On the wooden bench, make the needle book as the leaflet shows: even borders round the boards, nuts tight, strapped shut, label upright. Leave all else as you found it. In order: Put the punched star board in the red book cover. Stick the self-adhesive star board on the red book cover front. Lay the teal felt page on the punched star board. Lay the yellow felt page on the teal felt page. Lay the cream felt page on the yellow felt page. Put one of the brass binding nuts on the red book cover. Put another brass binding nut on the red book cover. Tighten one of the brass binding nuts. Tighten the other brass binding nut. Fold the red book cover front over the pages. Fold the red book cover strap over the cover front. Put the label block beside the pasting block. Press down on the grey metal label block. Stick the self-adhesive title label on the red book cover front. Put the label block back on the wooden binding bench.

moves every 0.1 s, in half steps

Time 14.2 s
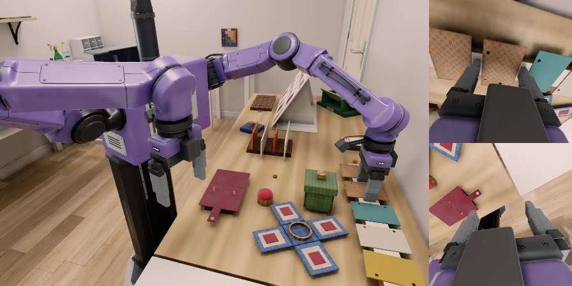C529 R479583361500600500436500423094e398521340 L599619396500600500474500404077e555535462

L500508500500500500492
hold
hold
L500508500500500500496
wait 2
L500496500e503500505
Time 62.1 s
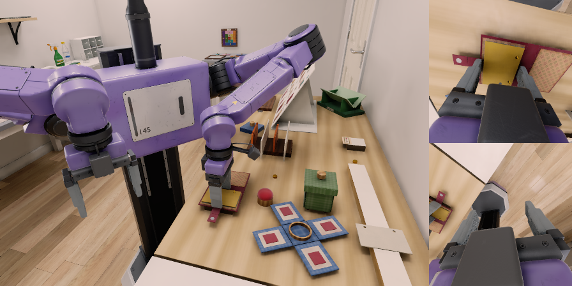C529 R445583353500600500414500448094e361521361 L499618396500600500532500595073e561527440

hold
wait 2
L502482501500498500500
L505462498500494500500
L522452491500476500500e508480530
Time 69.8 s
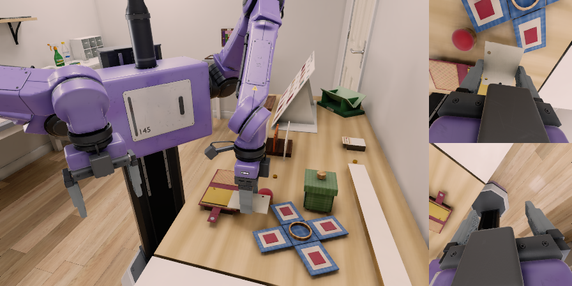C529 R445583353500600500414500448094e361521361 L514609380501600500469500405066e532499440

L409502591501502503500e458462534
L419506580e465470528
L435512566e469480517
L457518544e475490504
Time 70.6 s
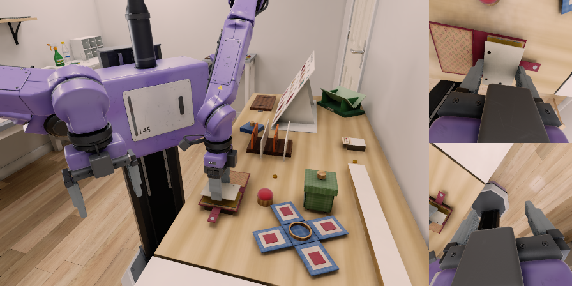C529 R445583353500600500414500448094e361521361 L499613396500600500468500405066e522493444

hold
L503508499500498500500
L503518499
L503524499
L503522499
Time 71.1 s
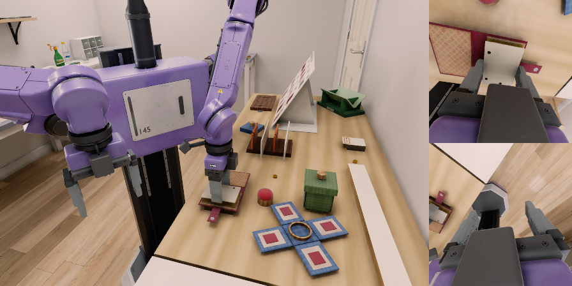C529 R445583353500600500414500448094e361521361 L499614396500600500468500405066e521494442

L503516499
L502510501
hold
hold
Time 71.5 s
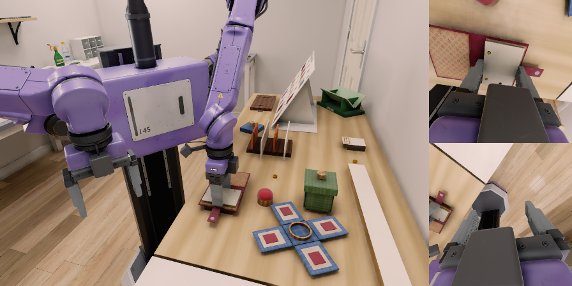C529 R445583353500600500414500448094e361521361 L499617396500600500469500405066e521495441

hold
L500500500500500500510
L500500500500500500507
hold
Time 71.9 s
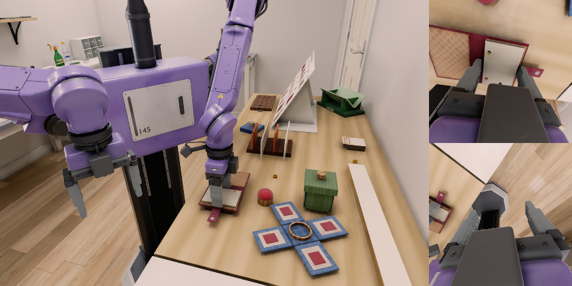C529 R445583353500600500414500448094e361521361 L499617396500600500468500405073e521495441

hold
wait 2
L500486500
L500474500
L500458500
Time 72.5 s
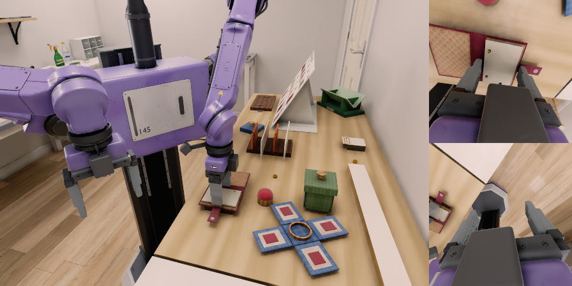C529 R445583353500600500414500448094e361521361 L499615396500600500468500405073e521494442

L499452502
L500456500
L500468500
L500482500
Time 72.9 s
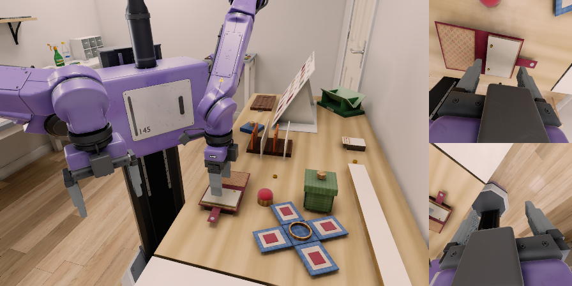C529 R445583353500600500414500448094e361521361 L499608396500600500468500405073e522492448

hold
hold
hold
hold
B492500504
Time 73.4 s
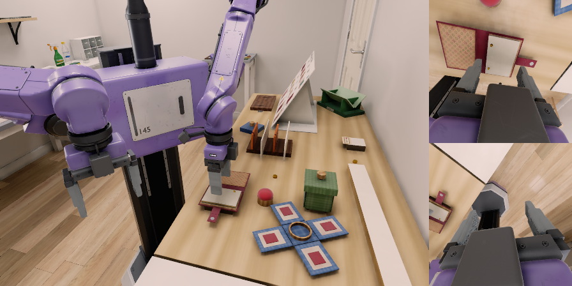C529 R445583353500600500414500448094e361521361 L499607396500600500469500405073e523491449

B478500511
B463499520
B452499526
B444499529
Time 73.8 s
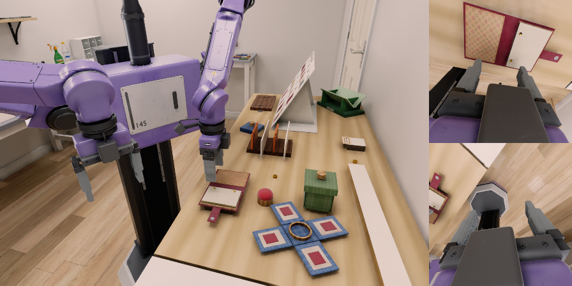C529 R442583368500600500418500443094e359521368 L494607414500600500474500403073e516491464

L499498502 B441498530
R501500498 B442498531
B448499526
B458499520
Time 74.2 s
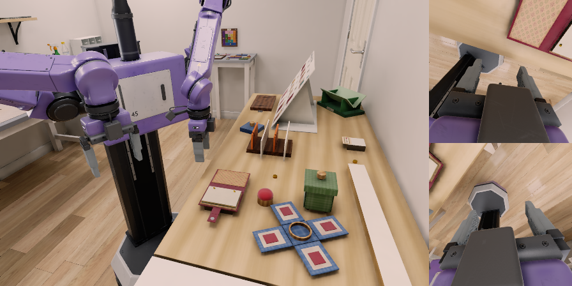C529 R437583388500600500423500437094e354520382 L484607438500600500483500402073e501491491

B472499515
R501504494 B487500508
hold
hold
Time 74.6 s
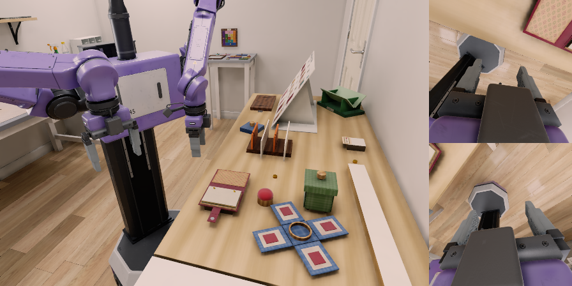C529 R436583392500600500424500435094e352521386 L482607443500600500485500401073e496491500

hold
hold
hold
hold
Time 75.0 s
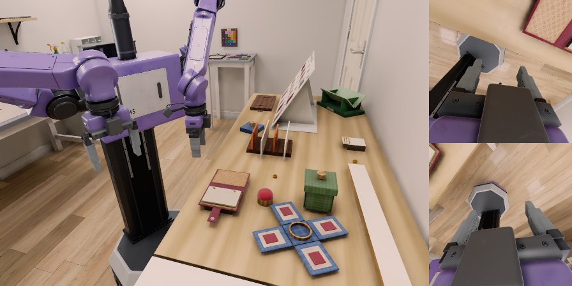C529 R435583392500600500424500435094e352521386 L482607444500600500485500401073e497491499

hold
hold
hold
L518494501499500497460
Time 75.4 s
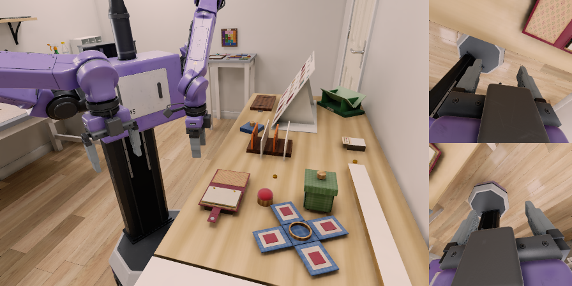C529 R436583392500600500424500435094e352521386 L482607443500600500485500401070e497491499

L538490501498502495460
L567482498498502492471
L589478501497504489500
L607472500496504486500
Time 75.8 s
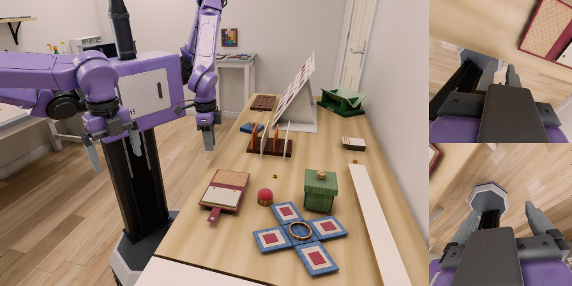C529 R436583392500600500424500435094e352521386 L494604443505600499483500401026e498491503

L621470500497504485500e525500537
L631472499496504482500e527504533
L635476499496504482500e528506527
L637482500496504482500e527508522
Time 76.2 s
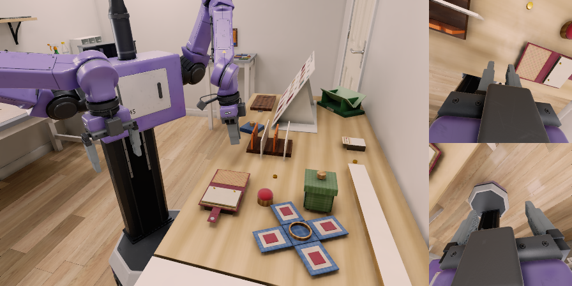C529 R436583392500600500424500435094e352521386 L516599443514599496481499402026e503491509

L637486500496504482500e526510514
L637492500497506480500e529514509
L637496500497506480500e532516504
L638498498494506481500e534518500
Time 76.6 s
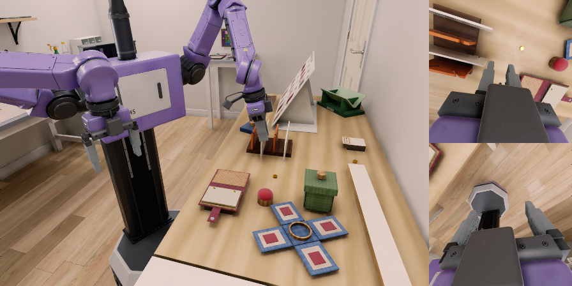C529 R436583392500600500424500435094e352521386 L536598443523597494478499402026e509494511

L638498498494504481500e535520499
L638498498494504481500e538524498
L637498500496504482500e539528496
L637500500496504482500e541532495
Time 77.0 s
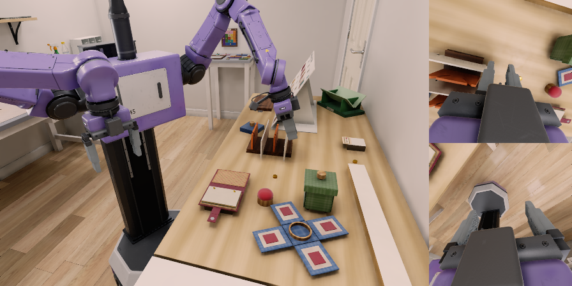C529 R436583392500600500424500435094e352521386 L563598443534594490475499403026e515498512

L637502500496504482500e542536494
L636506497494506481500e543540492
L636510497494506481500e545544488
L635516499494506481500e546548487
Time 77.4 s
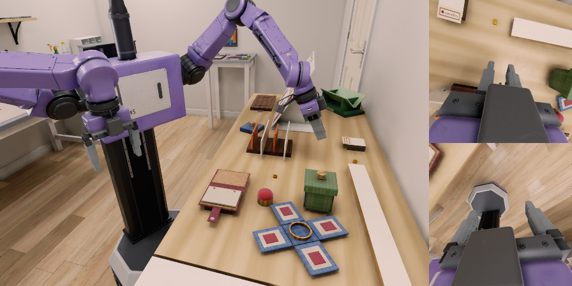C529 R436583392500600500424500435094e352521386 L586599443542590487472499404026e523505511

L635520499494504481500e547554485
L632528500494504481500e547562480
L626534499496504482500e547568478
L606544499497504485500
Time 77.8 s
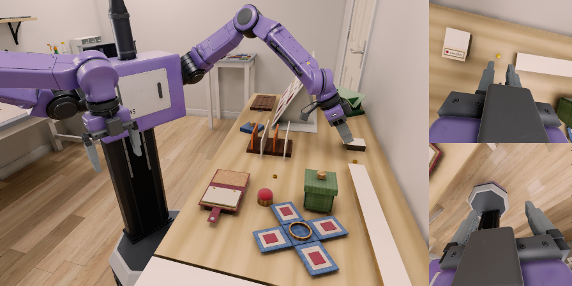C529 R436583392500600500424500435094e352521386 L608604443551585484470500405026e532515508

L581548499496504486500
L548546496
L522538498
L506524497
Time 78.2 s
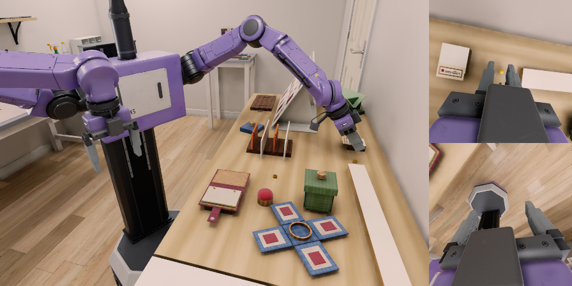C529 R436583392500600500424500435094e352521386 L616611443554582482468500405026e536523504

L501510498
hold
hold
L498512495
L500524491
